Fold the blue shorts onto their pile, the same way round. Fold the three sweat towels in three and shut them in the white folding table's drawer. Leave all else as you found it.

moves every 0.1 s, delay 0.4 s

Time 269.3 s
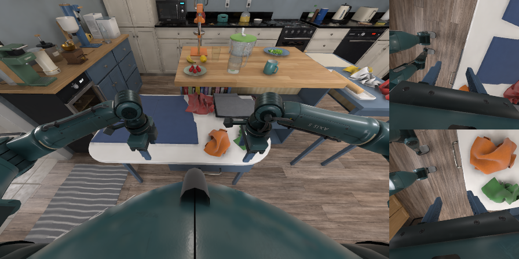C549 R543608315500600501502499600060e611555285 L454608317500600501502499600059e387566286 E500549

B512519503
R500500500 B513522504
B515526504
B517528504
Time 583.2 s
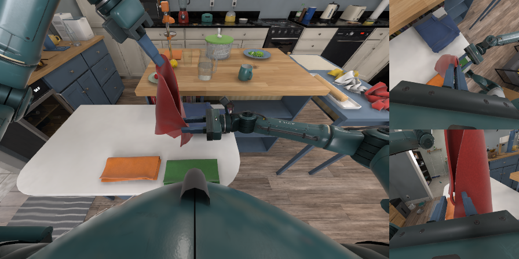C549 R485584329401511503503500600036e603563291 L474537341541589521563489423004e400536303 E500549

hold
hold
hold
hold
hold
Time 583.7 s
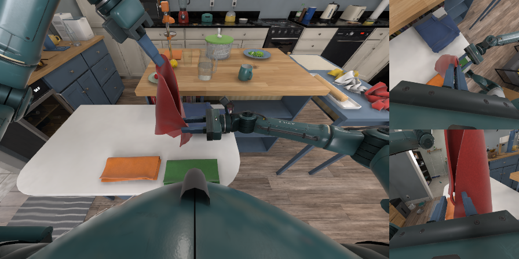C549 R485584329401511503503500600036e603563291 L474537341541589521563489423004e400536303 E500549

hold
hold
hold
R500500501500500500494
R500500502500500500485
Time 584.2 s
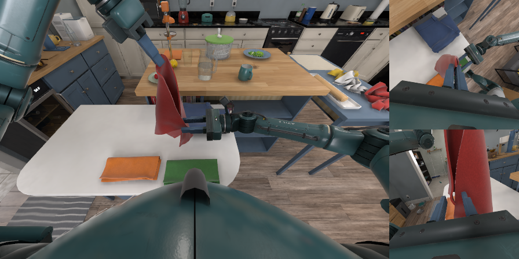C549 R485584329401511503503500600036e603563291 L474537341541589521563489423004e400536303 E500549

R500500503
R500500504500500500490
R500500504500500500490
R500500504500500500496e498497503
R500500503e499497502
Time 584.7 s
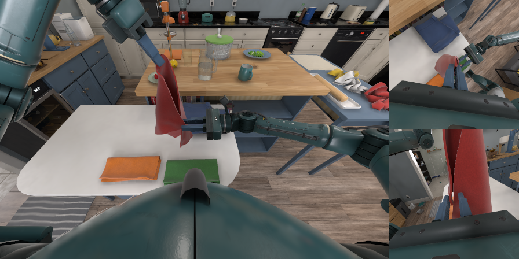C549 R485584329401511503503500600021e603563291 L474537341541589521563489423004e400536303 E500549

R500500502500500500503e500498501
hold
hold
R500500500500500500497
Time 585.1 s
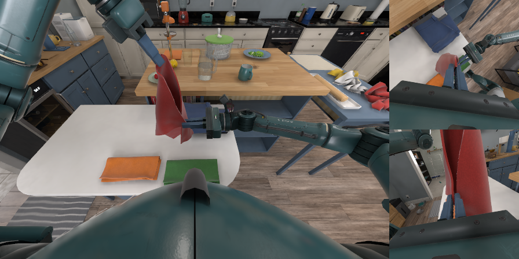C549 R485585331401511502502500600006e602562292 L474537341541589521563489423004e400536303 E500549

hold
hold
hold
hold
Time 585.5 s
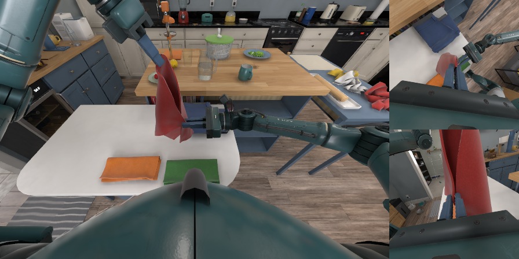C549 R485585331401511503503500600007e602562292 L474537341541589521563489423004e400536303 E500549

hold
hold
hold
hold
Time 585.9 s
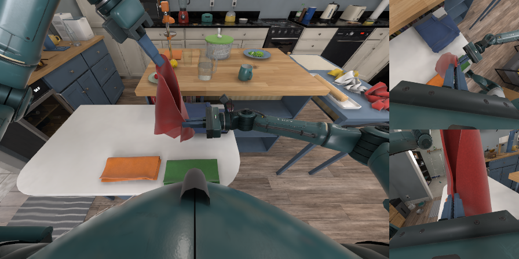C549 R485585331401511503503500600003e602562292 L474537341541589521563489423004e400536303 E500549

hold
hold
hold
hold
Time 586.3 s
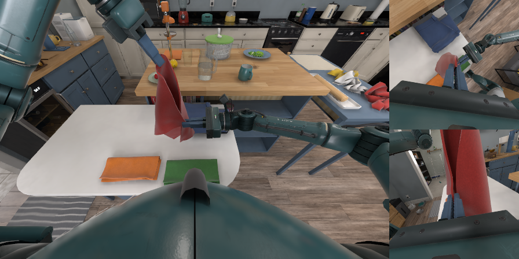C549 R485585331401511503503500600003e602562292 L474537341541589521563489423004e400536303 E500549

hold
hold
hold
hold
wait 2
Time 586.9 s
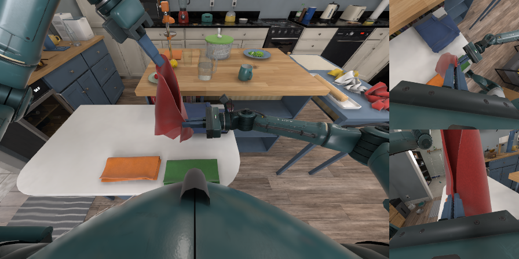C549 R485585331401511503503500600003e602562292 L474537341541589521563489423004e400536303 E500549

hold
hold
hold
hold
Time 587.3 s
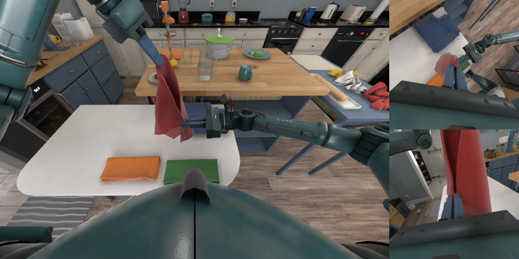C549 R485585331401511503503500600003e602562292 L474537341541589521563489423004e400536303 E500549

hold
hold
hold
hold
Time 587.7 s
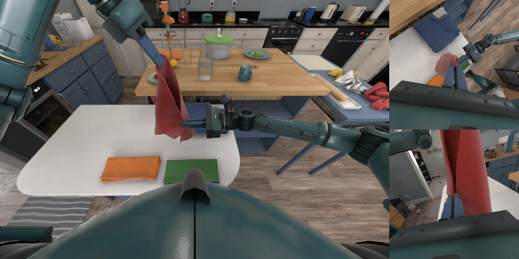C549 R485585331401511503503500600003e602562292 L474537341541589521563489423004e400536303 E500549

hold
hold
hold
hold
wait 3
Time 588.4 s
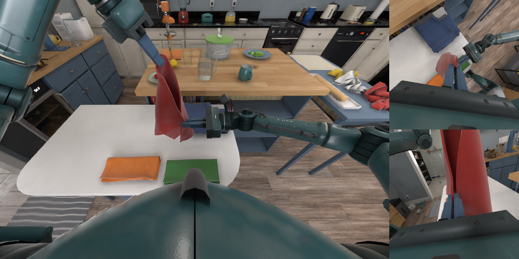C549 R485585331401511503503500600003e602562292 L474537341541589521563489423004e400536303 E500549

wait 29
R502499501 L499500500499498500500
R503498501 L498500501498495499500
R505497502500501499500 L497500501497492498500
R506496502500501498500 L496500502496489497500
R507496503500500498500 L495500502495488497500
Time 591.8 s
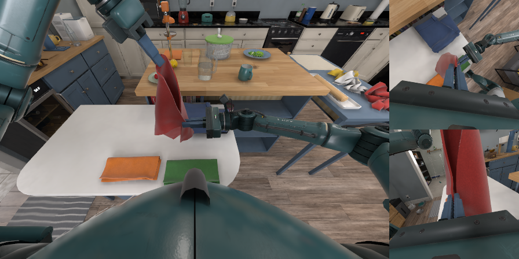C549 R485585331401511503503500600003e602562292 L474537341541589521563489423004e400536303 E500549

R507496503500500498500 L495501502494487497500
R507496503500500498500 L496501502494486497500
R507495503500500498500 L496501502494486496500
R507494504499500498500 L496501502495486496500
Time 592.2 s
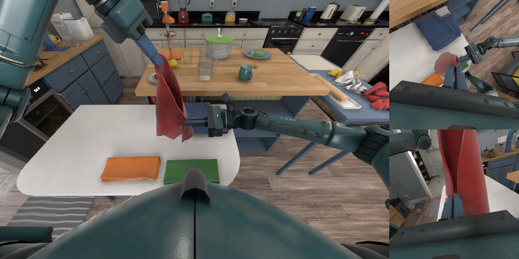C549 R487583332401512504504500600003e604560292 L472537341541589522571484431004e399536302 E500549

R507495504 L495501502495486496500
R507495503500500498500 L495501502494486497500
R508495503 L495502502494486497500
R507494503500501498500 L496502502494486497500
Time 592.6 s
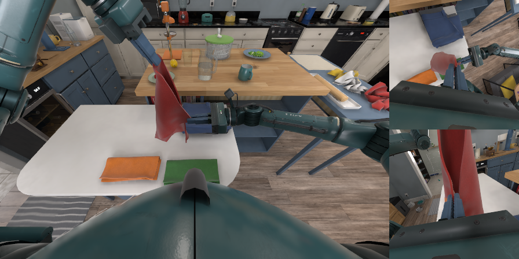C549 R490581333401515503503500600003e605556291 L471537342541588522582475448004e398537302 E500549

R507494504500501498500 L496502502494486497500
R506494504500500498500 L496502502494487497500e496499498
R507495504500500498500 L496503502494487496500e495499497
R506494504500501497500 L496502502495486496500
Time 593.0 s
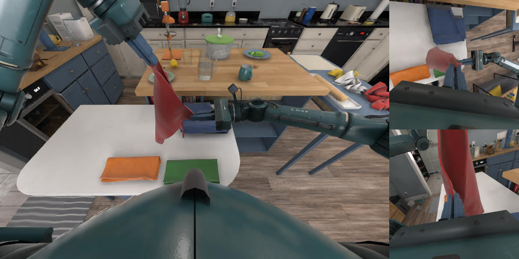C549 R493579335402517503503500600003e607553291 L469538343541588524589468468004e396537301 E500549

R506493503500501495500 L497502502495486497500
R506493503501502493500 L497502502494486497500
R506494503502502492500 L497503502494486496500
R505494503501502491500 L497503502494486496500
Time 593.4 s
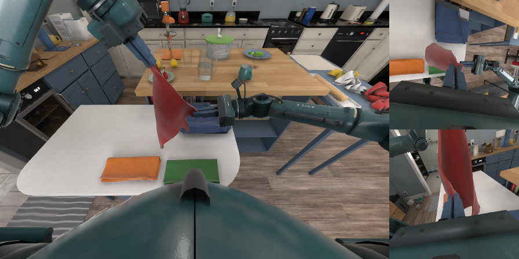C549 R497577337402520505505500600003e609548290 L467539344541588524591460491004e395537299 E500549

R505493504501502491500 L497502502494487497500
R505493504502503491500 L496502502494487497500
R506493504502503492500 L497503502495486497500
R505493503501502491500 L497503502495486497500
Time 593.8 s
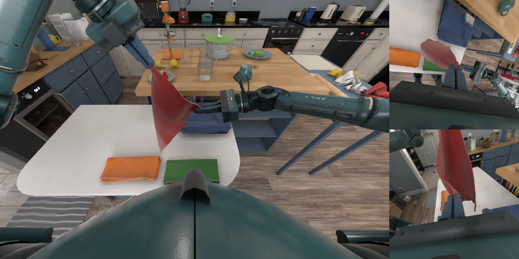C549 R499574338404529507507498600003e610542290 L466540345540588525589457510004e394538299 E500549

R505494503501502491500e495471500 L497503501495487497500
R505493504501503491500e494469499 L497503502496487496500
R505493504502503491500e494471498 L498503502496488497500
R505492504502502491500e492472498 L498503501496488497500
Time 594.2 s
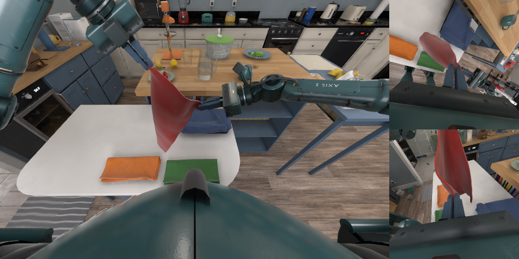C549 R501571340409540511510495599003e610531290 L464541346539588526583454531004e393538298 E500549

R505493504501502492500e492473497 L498504501496487497500
R504493504501503491500e491473497 L498504502496487497500
R504493503502503491500e490473496 L498503502496488497500
R504492503502502491500e488473496 L498503502496487497500
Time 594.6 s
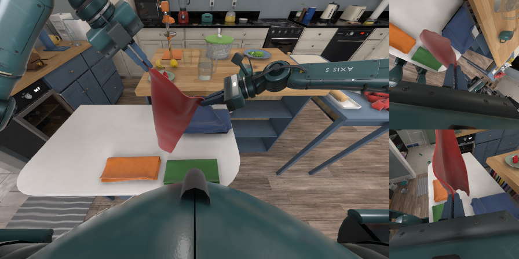C549 R504568341416552516513491599003e607516290 L463542346538588527572453551004e392539298 E500549

R505492504502502491500 L498504501496487497500
R504492504502502491500 L499504501496487497500
R504493504502501491500 L499504502496488496500
R504492504502501491500 L499504502497488497500
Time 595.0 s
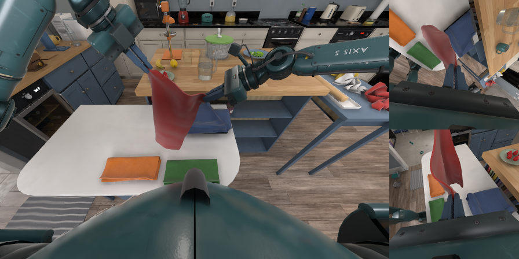C549 R505565343423561520515487598003e604508289 L462544347537588529562453564004e392539297 E500549

R504492504502502490500 L498504502496487497500
R503492504502502490500e487483496 L499504501496487497500
R503492504502501490500 L499504501496487497500
R504492504502501491500 L500505502496487497500
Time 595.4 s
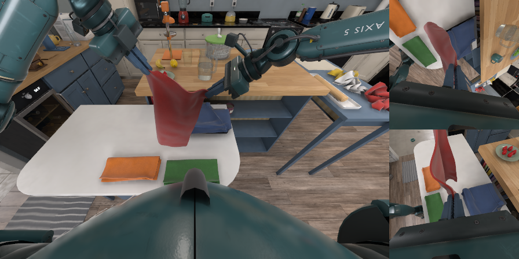C549 R507562344432569523515483597003e599498287 L462545348535588531546455576004e391540297 E500549

R504492504503502491500e489487496 L500504502496488497500
R503492504503502491500 L500504501496488496500
R502492504502501491500 L500504501496488497500
R502491504502501491500e487490498 L499505502496487497500
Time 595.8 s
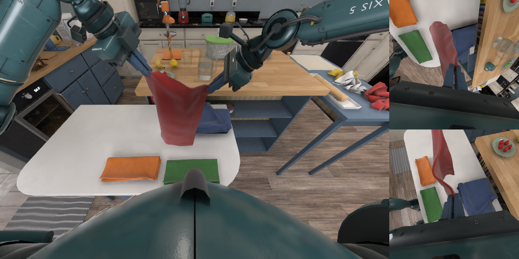C549 R509558346444579527514477596003e592489284 L461547348533589533527458587004e391541297 E500549

R503492504502502491500e489492499 L500504502496487497500
R502493503502502492500e491493499 L500504501497489497500
R501493503502501493500e492495500 L501503500497491498500
R501495502501501495500e495498501 L500503500498493498500
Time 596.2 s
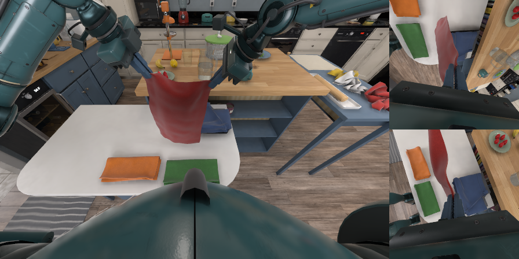C549 R510555348454583530513473595003e588485283 L461549349531589533512462592004e391542297 E500549

R501497502501500496500e498500501 L500501501499495499500
hold
L500500500
hold
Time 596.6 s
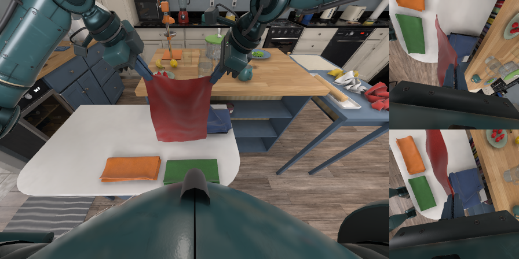C549 R511552349465587534512469594003e584483283 L461551349529589534495466594004e392542297 E500549

hold
hold
hold
hold
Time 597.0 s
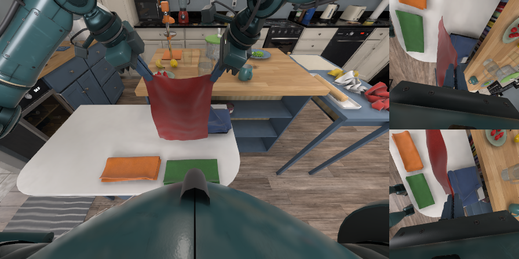C549 R511551350468588534511467594003e583483284 L461551350528589534491467594004e392542297 E500549

hold
hold
hold
hold
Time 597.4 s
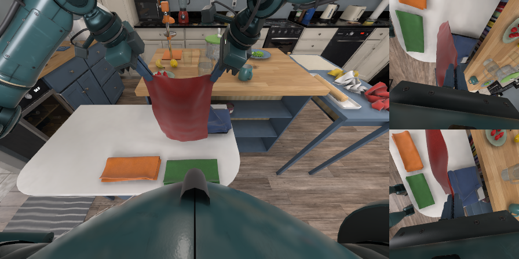C549 R511551350468588534511467594003e583483284 L461551349528589535491467594004e392542297 E500549

hold
hold
hold
hold
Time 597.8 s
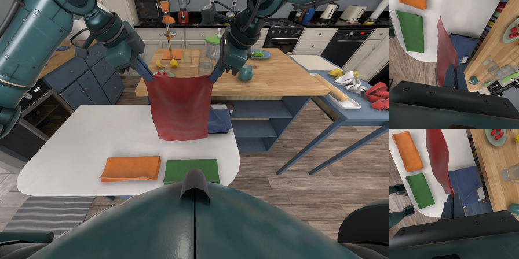C549 R511551350468588534511467594003e583483284 L461551349528589535491467594004e392542297 E500549

hold
hold
hold
hold
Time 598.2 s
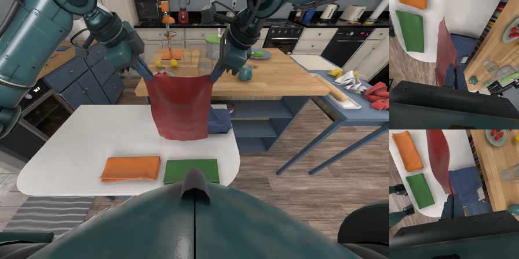C549 R511551350468588534511467594003e583483284 L461551349528589535491467594004e392542297 E500549

hold
hold
hold
hold
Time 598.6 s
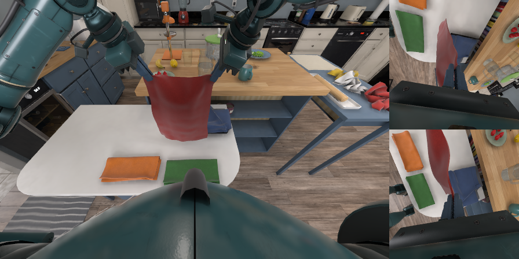C549 R511551350468588534511467594003e583483284 L461551349528589535491467594004e392542297 E500549

hold
hold
hold
hold
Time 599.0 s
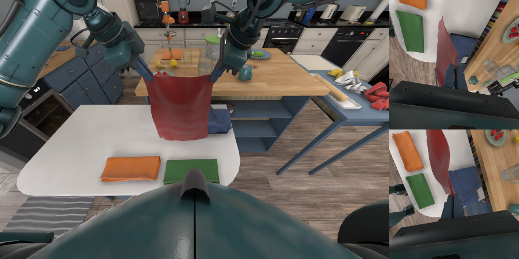C549 R511551350468588534511467594003e583483284 L461551349528589535491467594004e392542297 E500549

hold
hold
hold
hold
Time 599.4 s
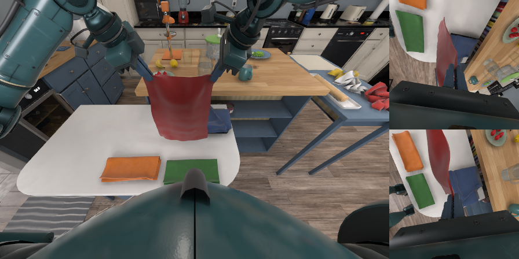C549 R511551350468588534511467594003e583483284 L461551349528589535491467594004e392542297 E500549

hold
hold
hold
hold
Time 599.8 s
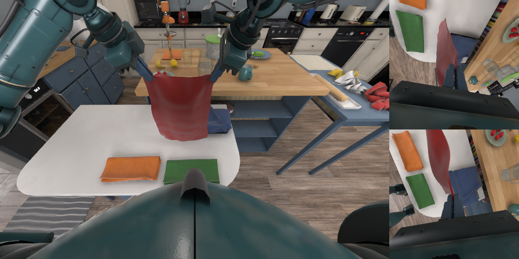C549 R511551350468588534511467594003e583483284 L461551349528589535491467594004e392542297 E500549

hold
hold
hold
B500501500
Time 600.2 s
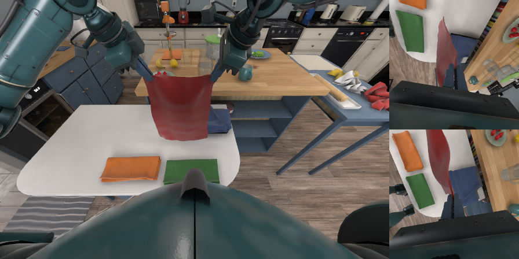C549 R511551350468588534511467594003e583483284 L461551349528589535491467594004e392542297 E500549

B500503500
B500506500
B500509500
B500512500
B500514500
B500516500
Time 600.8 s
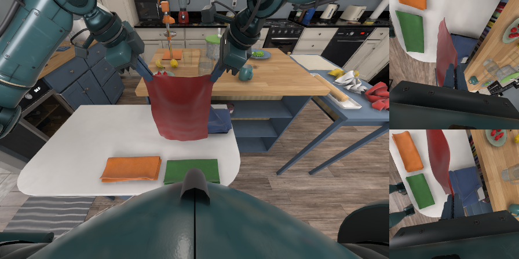C549 R511551350468588534511467594003e583483284 L461551349528589535491467594004e392542297 E500549

B500518500
B500520500
B500523500
B500525500
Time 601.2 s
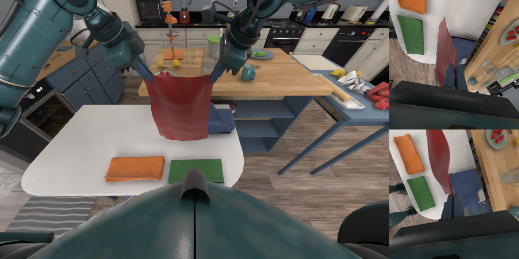C549 R511551350468588534511467594003e583483284 L461551349528589535491467594004e392542297 E500549

B500527500
B500529500
B500531500
B500533500
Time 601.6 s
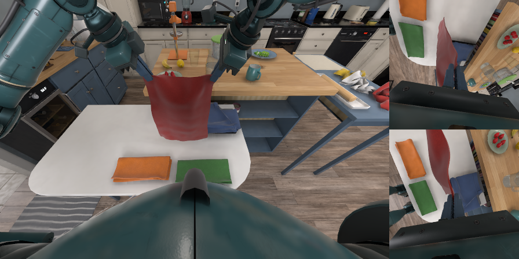C549 R511551350468588534511467594003e585483284 L461551349528589535491467594004e393542297 E500549

B500534500
B500535500
B500537500
B500538500
